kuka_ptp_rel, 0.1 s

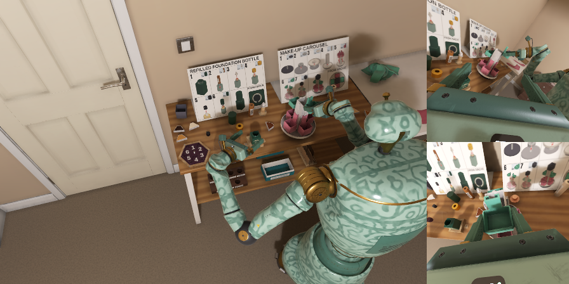R joints 52 -7 -41 117 46 -137 -100, 546 11 228, 76 17 -63, 22 -97 1, 56. L joints -8 50 40 114 -70 81 -66, 426 361 262, 51 -86 -7, -80 -51 31, 110. Torso joints 235. Base. Camera -335 668 1338, 58 -11 -80, -25 -97 -5

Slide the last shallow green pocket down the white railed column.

R: PTP_REL {A1 -0.57, A2 1.61, A3 -1.36, A4 -0.04, A5 -1.14, A6 2.53, A7 -0.01}
R: GRIP(45.7)
L: PTP_REL {A1 0.01, A2 0.01, A3 -0.01, A4 0.05, A5 -0.01, A6 -0.05, A7 0.06}
